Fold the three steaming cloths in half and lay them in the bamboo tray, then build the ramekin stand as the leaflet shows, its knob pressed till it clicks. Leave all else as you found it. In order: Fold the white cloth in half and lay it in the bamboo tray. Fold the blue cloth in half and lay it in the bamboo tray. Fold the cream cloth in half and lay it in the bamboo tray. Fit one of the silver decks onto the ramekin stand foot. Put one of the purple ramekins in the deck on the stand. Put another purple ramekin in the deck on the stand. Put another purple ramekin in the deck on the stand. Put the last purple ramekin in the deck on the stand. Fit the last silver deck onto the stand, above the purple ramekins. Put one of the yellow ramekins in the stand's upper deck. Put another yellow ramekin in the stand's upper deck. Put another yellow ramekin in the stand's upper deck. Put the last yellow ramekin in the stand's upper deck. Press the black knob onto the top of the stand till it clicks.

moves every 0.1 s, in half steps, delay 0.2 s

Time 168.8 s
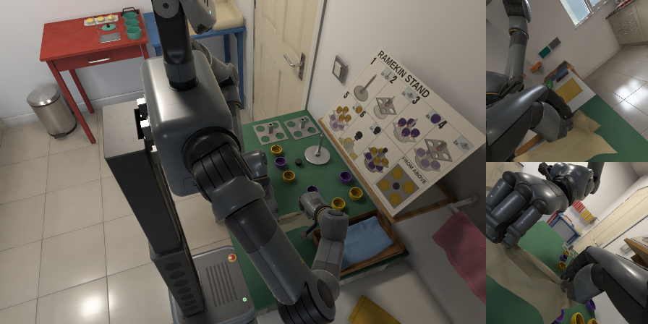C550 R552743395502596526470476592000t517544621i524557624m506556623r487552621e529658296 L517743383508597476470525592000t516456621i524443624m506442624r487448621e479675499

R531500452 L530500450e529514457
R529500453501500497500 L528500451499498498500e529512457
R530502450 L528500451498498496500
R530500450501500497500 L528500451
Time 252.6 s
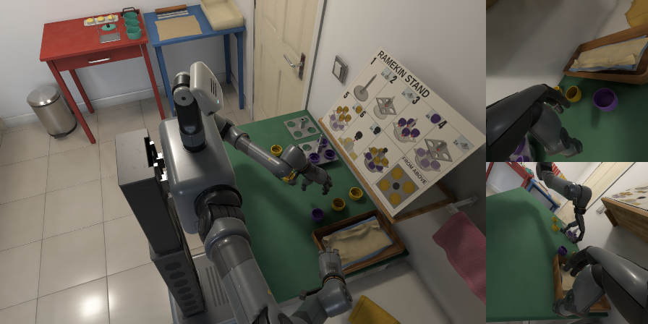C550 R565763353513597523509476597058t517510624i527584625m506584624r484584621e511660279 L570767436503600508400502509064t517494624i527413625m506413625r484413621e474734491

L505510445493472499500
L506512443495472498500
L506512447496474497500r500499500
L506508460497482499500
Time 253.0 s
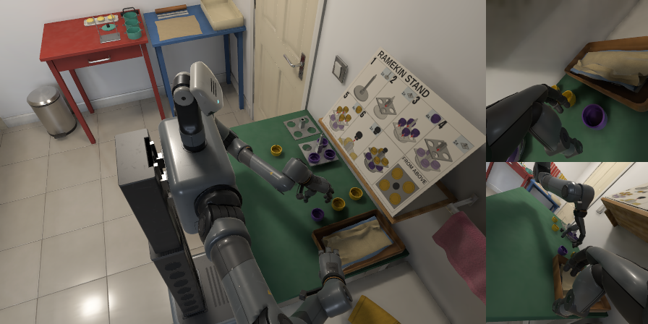C550 R565763353513597523509476597058t517510624i527584625m506584624r484584621e511660279 L571768425501600503401502487066t517494624i527412625m506412625r484413621e478739479

L503506476497488499500
L501502488
hold
hold
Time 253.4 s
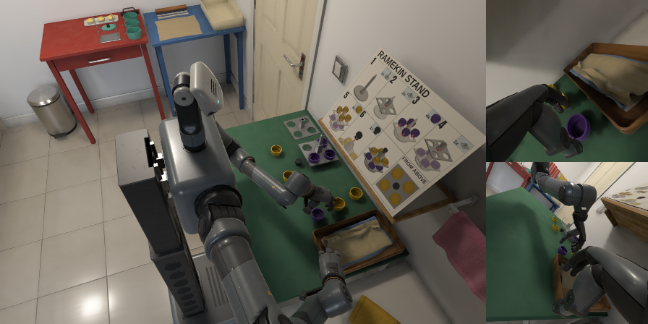C550 R565763353513597523509476597058t517510624i527584625m506584624r484584621e511660279 L572770416502600501404502472066t517494624i527412625m506412625r484412621e481741469

hold
L500504500
L500508500
L500516500
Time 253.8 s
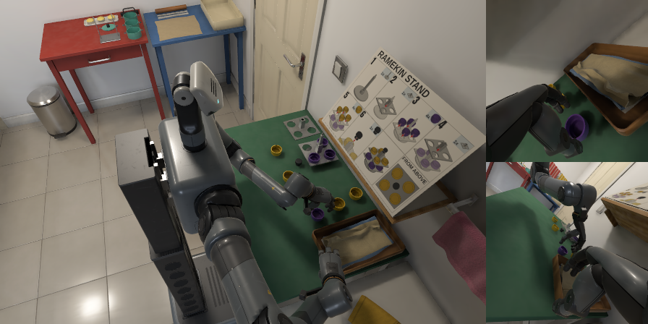C550 R565763353513597523509476597058t517510624i527584625m506584624r484584621e511660279 L572770416502600500404502472066t517494624i527412625m506412625r484412621e481741468

L500520500
L500522500
L500522500
L498518501
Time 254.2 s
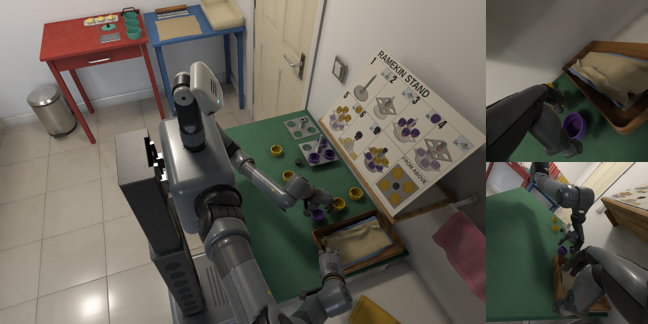C550 R565763353513597523509476597058t517510624i527584625m506584624r484584621e511660279 L572773416502600501404502472066t517494624i527412625m506412625r484412621e480741468

L500510500e503498505
L500504500
hold
hold
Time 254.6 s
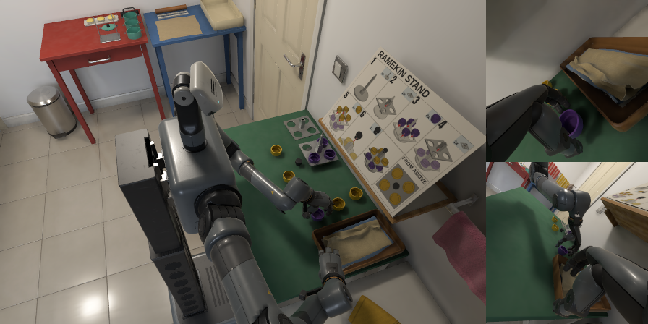C550 R565763353513597523509476597058t517510624i527584625m506584624r484584621e511660279 L572777415502600501404502472066t517494624i527412625m506412625r484412621e480741469

Lt500496500i500504500m500504500r500504500
hold
Lt500499500i500501500m500501500
Lt500495500i500503500m500501500
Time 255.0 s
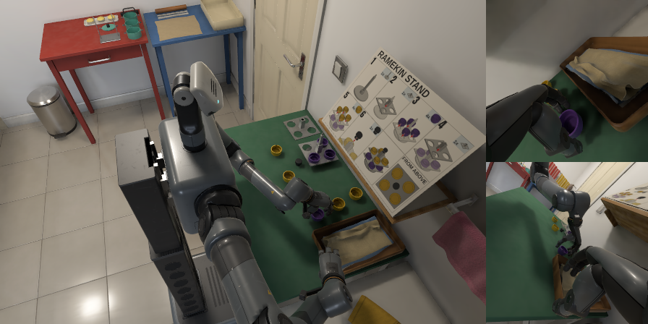C550 R565763353513597523509476597058t517510624i527584625m506584624r484584621e511660279 L572777415502600501404502472062t517493624i527414625m506414625r484414621e480741469

Lt500499500i500501500m500501500
Lt500498500i500502500
Lt500494500i500505500m500504500r500503500
Lt500501500i500501500m500501500
Lt500495500i500503500m500502500
Lt500501500i500499500
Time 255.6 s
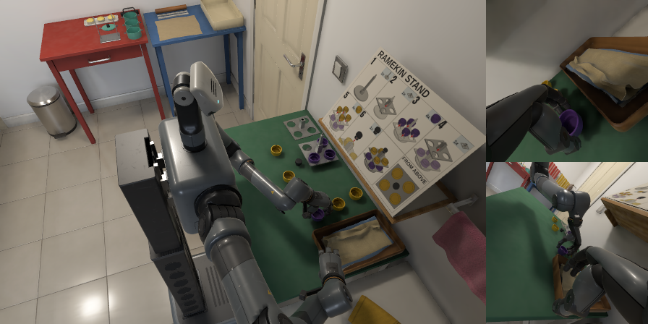C550 R565763353513597523509476597058t517510624i527584625m506584624r484584621e511660279 L572777415502600501404502472052t517487624i527419625m506418625r484417621e480741469

Li500501500r500503500
Lt500496500i500504500m500503500
Lt500497500m500505500r500504500
Lt500496500i500502500m500502500
Lt501492499i500504500m500502500r500505500
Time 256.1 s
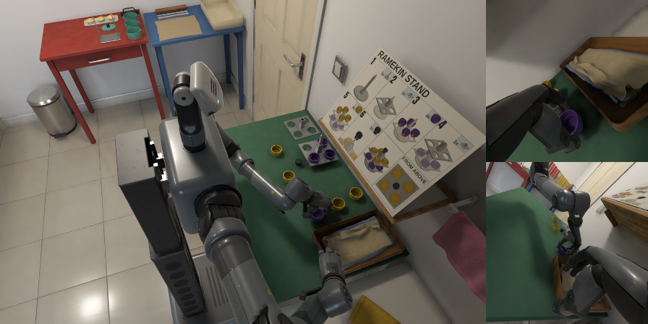C550 R565763353513597523509476597058t517510624i527584625m506584624r484584621e511660279 L572777415502600500404502472049t517485624i526421625m506420625r484421621e480741469

Lt501487498i500506499m500502499
Lm500503499
Lt500488498i499509499m500505499r500503500
Lt501490499i499508499
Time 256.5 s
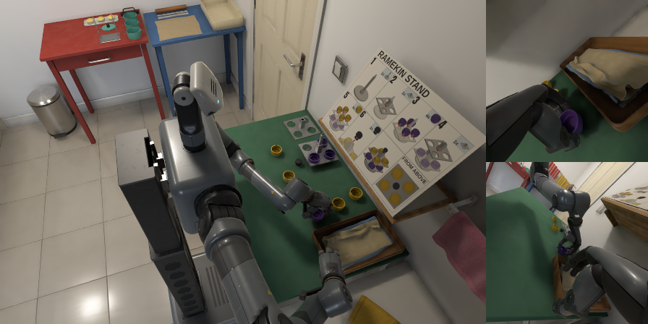C550 R565763353513597523509476597058t517510624i527584625m506584624r484584621e511660279 L572777415502600500404502472045t517483624i526422625m506421625r485425621e480741469

Lt501492499
Lt501492499i500506499m500504499
Lt501493499i500505499m500503499
Lt501494500i500504500
L500494500t501495500m500502500
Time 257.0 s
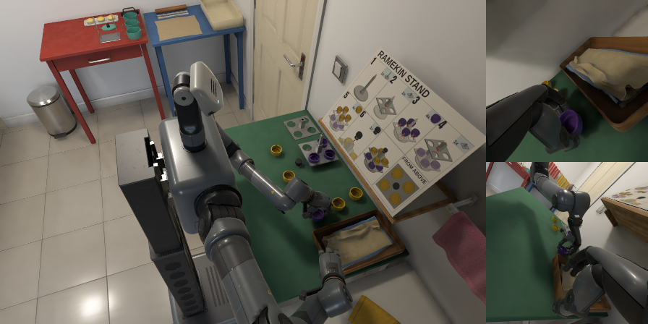C550 R565763353513597523509476597058t517510624i527584625m506584624r484584621e511660279 L572777415502600500404502472045t517484624i526422624m506422625r485428621e480741469

L498486501t501494499
L499470503t500494499
L499454507
L496452518500496500500t500495500i500503500
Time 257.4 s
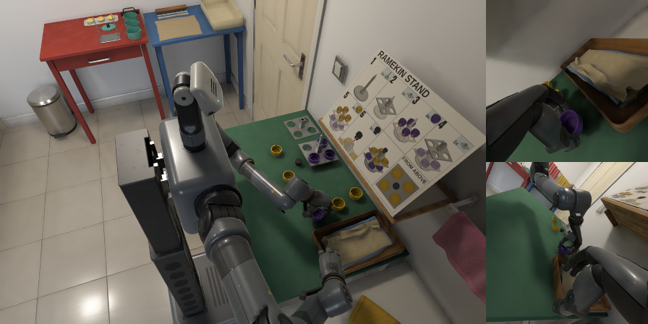C550 R565763353513597523509476597058t517510624i527584625m506584624r484584621e511660279 L572775416502600501404502472046t517484624i526422625m506422625r485428621e480741469

L490466537501492502500
L485482553501488502500
L484492563500484500500
L484496567500484500500t501495499e471500531
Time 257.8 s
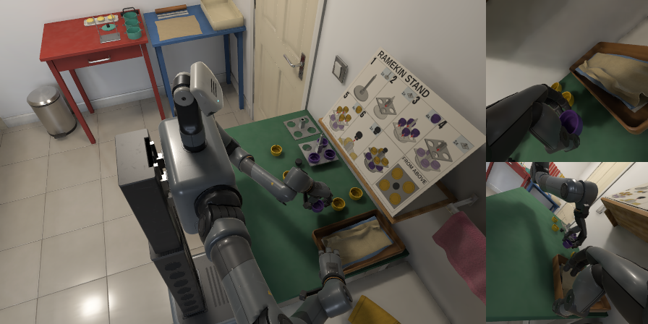C550 R565763353513597523509476597058t517510624i527584625m506584624r484584621e511660279 L570767421501600501405502468046t517484624i526422625m506422625r485428621e480741470

L482498568500484500500t501496499e471498531
L484496567500484500500m500502500e469498528
L484496567500484500500t500495500
L482498568503484501500t500493499i500504499
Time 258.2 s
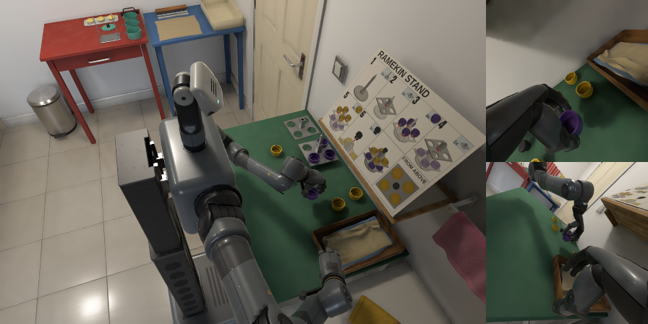C550 R565763353513597523509476597058t517510624i527584625m506584624r484584621e511660279 L567766436502600500410502457046t517485623i526422625m506422625r485428621e473741477

L482498568503484501500m500502499
L484498567500482500500
L484496567500482500500t501494500
L484498567500482500500t501493500e475494522
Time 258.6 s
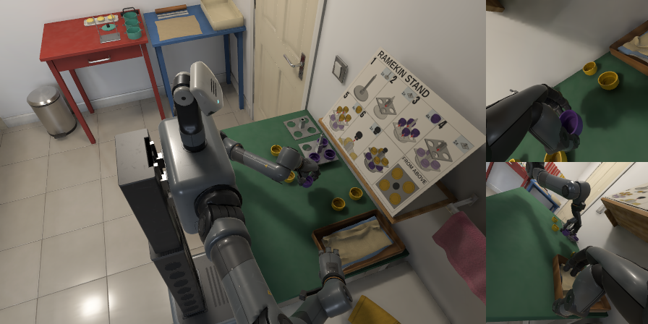C550 R565763353513597523509476597058t517510624i527584625m506584624r484584621e511660279 L563765451502600501416502446046t517484623i526422625m506422625r485428621e466741481

L486498567500482500500t501492500i500505500m500503500
L486498568500482500500
L487498570501480502500
L489498569503480501500t501494499i500504499
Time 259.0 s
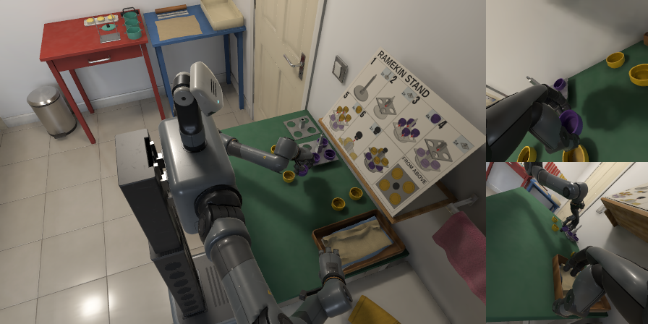C550 R565763353513597523509476597058t517510624i527584625m506584624r484584621e511660279 L560765466502600501424502435046t517484624i526422625m506422625r485428621e461740486

L489500569502478499500t501496499m500502499
L489500569500478500500i500503500
L489500569500478500500t500496500i500502500e490492515
L494500566502480499500t500492500i500504500
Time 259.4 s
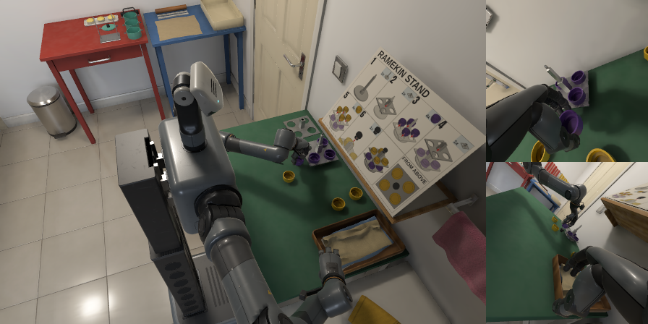C550 R565763353513597523509476597058t517510624i527584625m506584624r484584621e511660279 L557765481501600501435502424046t517485624i526423624m506422625r485428621e456739488

L503500562503482501500t500491499i500505499
L520502555501486502500m500503500
L539504547500490500500t501493499m500503500
L549506542500492500500i500504500
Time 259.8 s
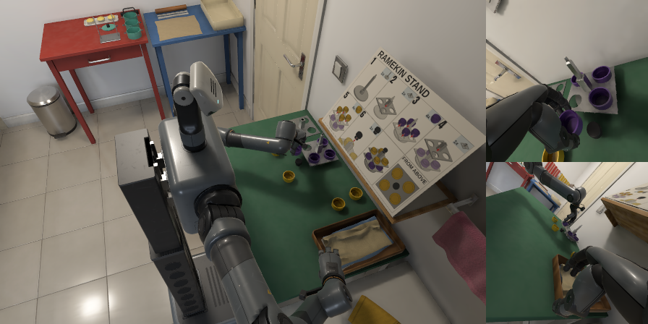C550 R564763353513597523509476597058t517510624i527584625m506584624r484584621e511660279 L557765495501600502447502415045t516484624i526422625m506422624r485428621e456738490

L553506535502494499500t501494500
L545504528502496499500
L530502518t501495500
L516500509499498498500m500502499
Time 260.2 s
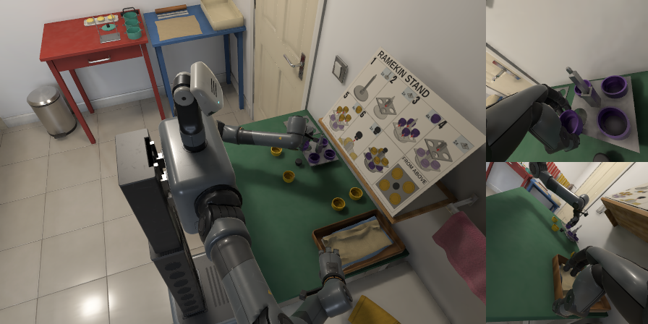C550 R565763353513597523509476597058t517510624i527584625m506584624r484584621e511660279 L568767503500600502451502413046t517484624i526422625m506422625r485428621e465736491

Lt500496500i500503500
Li500502500m500501500
L500500500502500499500t500497499
hold
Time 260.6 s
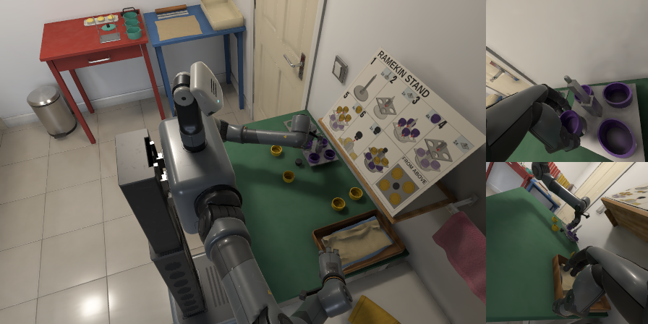C550 R565763353513597523509476597058t517510624i527584625m506584624r484584621e511660279 L571767505501600501452501412046t517485624i526422625m506422624r485428621e469736490

hold
L500500500t501494500i500503500
L503504501t501492499i500504499m500502499
L504506500t501491499i500505499
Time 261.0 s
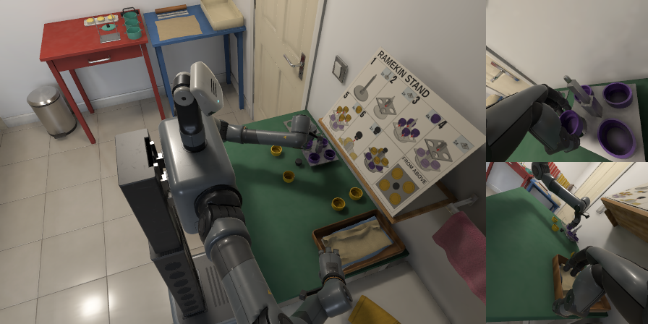C550 R565763353513597523509476597058t517510624i527584625m506584624r484584621e511660279 L571767505501600502452502412047t517485623i526422625m506422625r485428621e469736490

L506508499t500493499
L504512500m500503500
L500516500e500498504
L500514500t501492500
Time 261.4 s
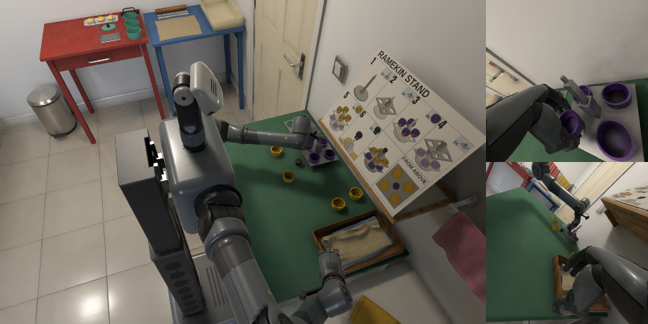C550 R565763353513597523509476597058t517510624i527584625m506584624r484584621e511660279 L572768505501600502452502412046t517484623i526422625m506422624r485428621e470736490

L500512500
L500510500t501493499
Lt501494499i500504500m500502499
L498502501t501496499i500503500
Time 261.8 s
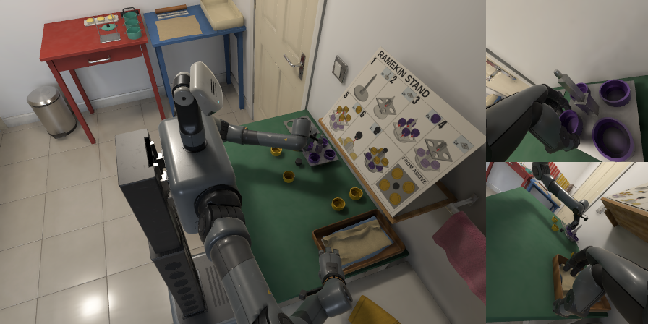C550 R565763353513597523509476597058t517510624i527584625m506584624r484584621e511660280 L572772505501600502452502412045t517484624i526422624m506422625r485428621e470736491

hold
Lt500494500i500504500
Lt500492500i500505500
Lt500494500i500504500
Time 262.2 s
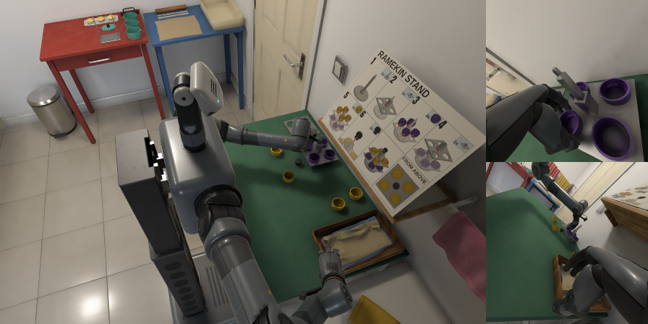C550 R565763353513597523509476597058t517510624i527584625m506584624r484584621e511660280 L572772505501600502452502412046t517485623i526422625m506422624r485428621e469736490

Lt500498500i500501500m500501500
Lt501501500i500499500m500499500r500499500
L500500500t501502500i500498500r500498500
Lm500499500
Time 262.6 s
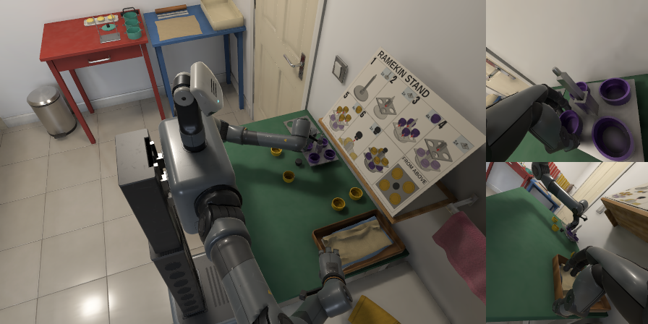C550 R565763353513597523509476597058t517510624i527584625m506584624r484584621e511660280 L572772505501600502452502412047t517485624i526422625m506422624r485428621e469736490

hold
Lt500502500i500498500m500498500r500498500
Lt500503500m500497500r500498500
Li500498500m500498500r500496500
Lr499493500
Lt500502500i500497500m500498500r499492500
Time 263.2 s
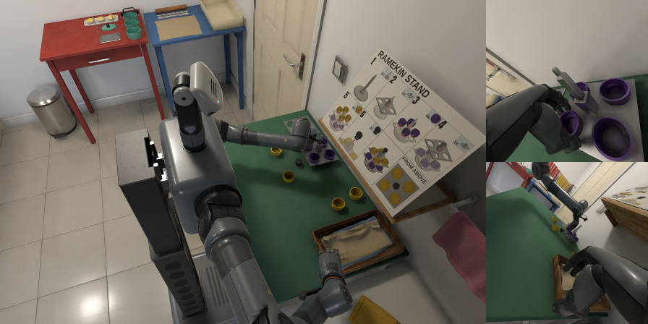C550 R565763353513597523509476597058t517510624i527584625m506584624r484584621e511660280 L572772505501600502452502412053t517488624i527419625m506418624r485424621e469736490

Lt500503500i500496500m500497500r499493500
Lm500497500
hold
hold
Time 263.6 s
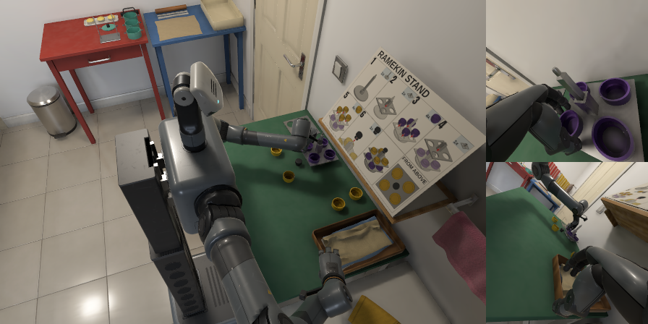C550 R565763353513597523509476597058t517510624i527584625m506584624r484584621e511660280 L572772505501600502452502412059t517491624i527415625m506416624r484415621e469736490

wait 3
L500492500
L500480500
L498468505497504499500
L496464514496508497500t500499500i500501500m500501500r500501500
L492472527494514492500t500496500
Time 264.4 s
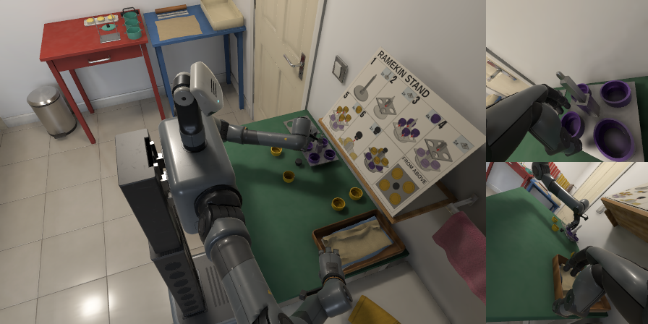C550 R565763353513597523509476597058t517510624i527584625m506584624r484584621e511660280 L572769505501600501452502412060t517492624i527415625m506415624r484415621e469736491

L490480537489520488500t500499500
L487486543486524487500t500498500
L488488545486526487500t500494500i500503500m500502500r500501500
L489488547487524484500t499500500i500499500m500501500
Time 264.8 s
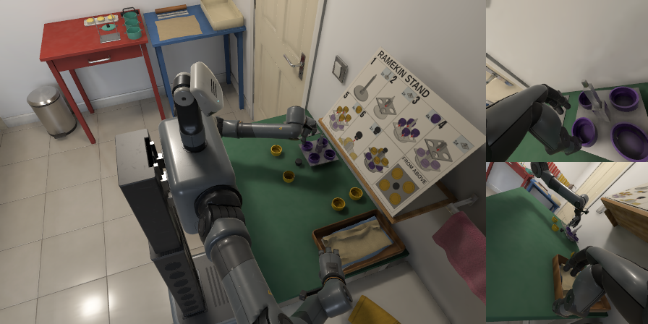C550 R565763353513597523509476597058t517510624i527584625m506584624r484584621e511660280 L570764511507600495442500419057t517490624i527415625m506416624r484416621e464734494

L490488546487524484500t500496500i500502500m500502500r500502500
L492492549486524487500t500502500e470474529
L496496556485524490500t500500499m500502500r500502500
L499500562485524490500t500499500m500501500
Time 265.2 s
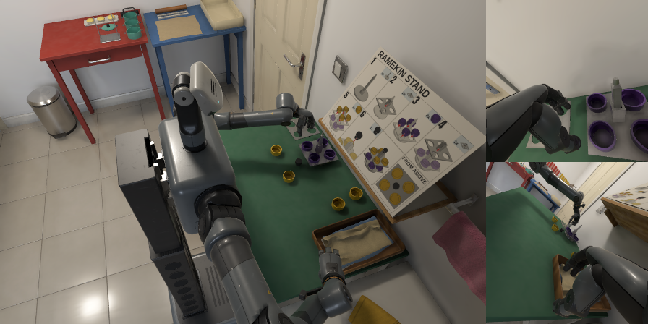C550 R565763353513597523509476597058t517510624i527584625m506584624r484584621e511660280 L568761521516597483427500431053t517487624i527417625m506417625r484417621e455731499

L502502564484524488500t500494500i500502500m500502500r500502500
L503504566483524489500t500499500i500501500m500501500
L505504565484524491500t500496500i500503500m500502500r500502500
L505504565485522490500t500502500
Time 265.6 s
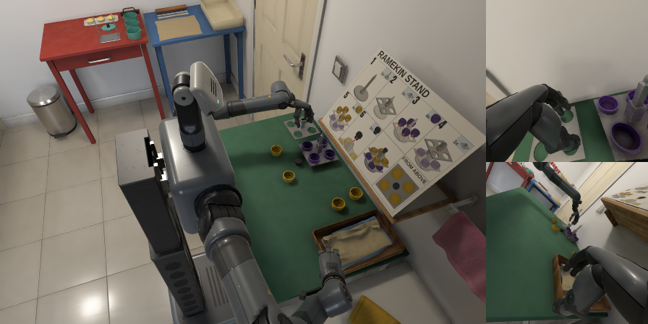C550 R565763353513597523509476597058t517510624i527584625m506584624r484584621e511660279 L569762534519593469416499446049t517484624i527419625m506419625r484419621e453725506

L504504559486520491500t500498500r500502500
L505502543490516494500t500502500m500501500
L504500525494510497500t500501500
L501500511
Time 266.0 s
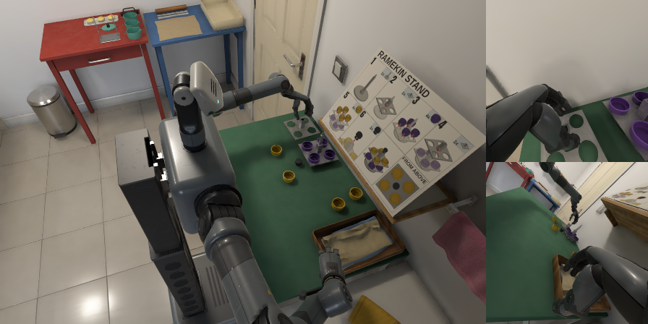C550 R565763353513597523509476597058t517510624i527584625m506584624r484584621e511660279 L570762546518588456408499461046t517484624i526421625m506421625r485421621e462719510

hold
L497500499502500499500
hold
L500500500
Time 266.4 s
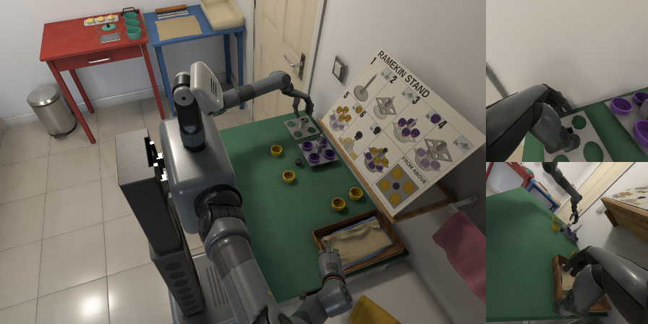C550 R565763353513597523509476597058t517510624i527584625m506584624r484584621e511660279 L570762548518587453407500464047t517485624i526421625m506421625r485421621e466717511

hold
L500502500
L500508500t500499500i500501500r500501500
L497516499m500501500
L497524499t500498500i500503500m500502500r500502500
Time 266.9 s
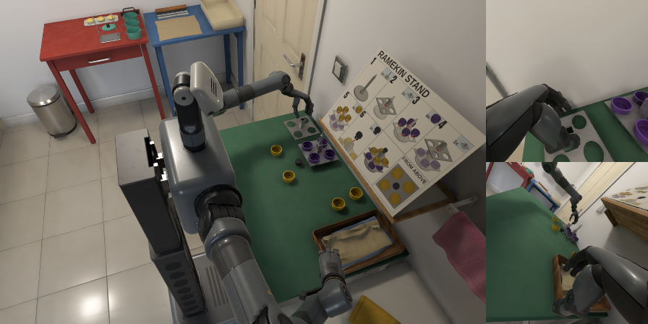C550 R565763353513597523509476597058t517510624i527584625m506584624r484584621e511660279 L570763548518587454407500464047t517485624i526421625m506421625r485421621e466717511

L498528501500498500500t500496500
L500528500t500498500i500503500m500502500r500502500
L500528500t500496499i500504499
L500524500t500493499i500505499m500503500r500502500
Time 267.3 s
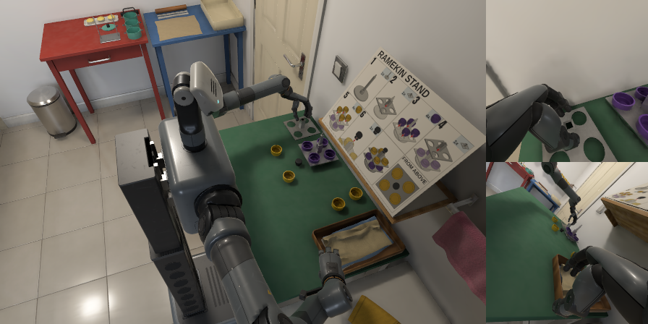C550 R565763353513597523509476597058t517510624i527584625m506584624r484584621e511660279 L570768548518587454407500463042t517482624i526424625m506423625r485423621e466718510

L498518501t499500500i500500499m500501500r500501500
L500512500t500502500i500498500m500501500
hold
Lt500502500
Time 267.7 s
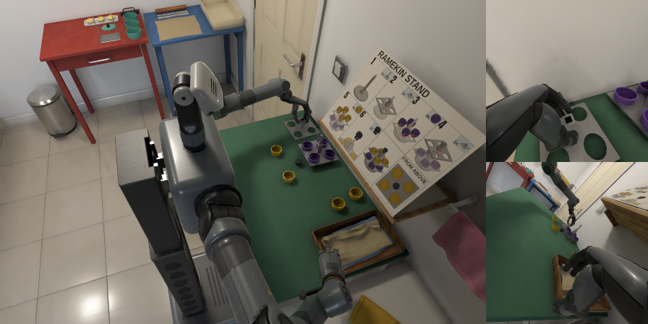C550 R565763353513597523509476597058t517510624i527584625m506584624r484584621e511660279 L570773548518587454407500463036t517478623i526427624m506425625r485425621e468719509

Lt500498500i500502500m500503500r500502500
Li500501500m500501500r500504500
Lt501489498i500505499m500503499
Lt500498500i500502500m500502500
Lt500493499i500504500m500503500
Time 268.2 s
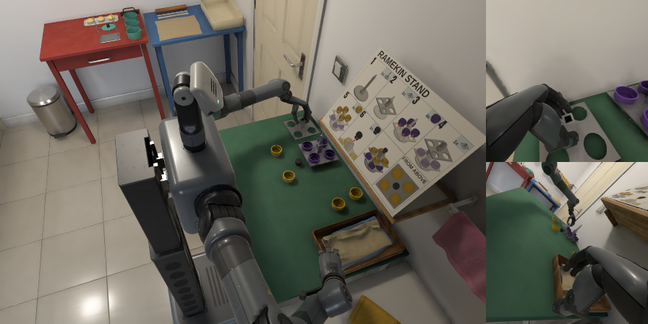C550 R565763353513597523509476597058t517510624i527584625m506584624r484584621e511660279 L570773548518587454407500463036t517479623i526426624m506427624r485427621e468719509

Lt499504501i500499501m500501501
Lt500498500i500501500m500501500r500503500
Lt501490498i500506499m500503499
Lt500502501i500501500m500501500
Lt500494499i500504499m500503499
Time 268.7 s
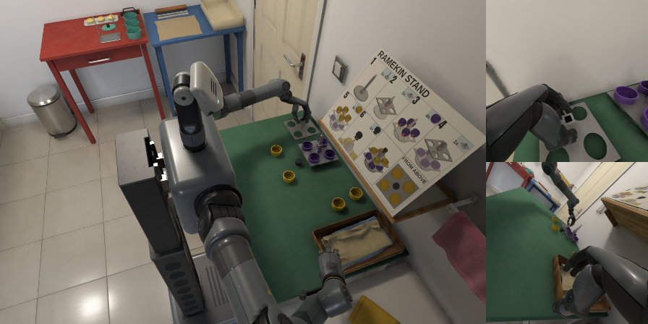C550 R565763353513597523509476597058t517510624i527584625m506584624r484584621e511660279 L570773548518587454407500463029t517475623i526429624m506429625r485429621e468719509

Lt501487496i499508498m500505499r500504500
Lt502477492i499513497m500508498r500503500
Lt502481493r500504500
Li499512497m500508498r500504500
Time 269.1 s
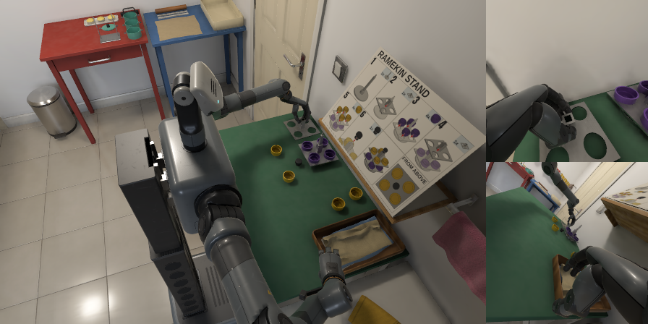C550 R565763353513597523509476597058t517510624i527584625m506584624r484584621e511660279 L570773548518587454407500463019t517468622i525433624m506433624r486432621e468719509

Lt503482494
Lt503481493i499513496
Lt503480493i499513496m500509497r500502500
hold
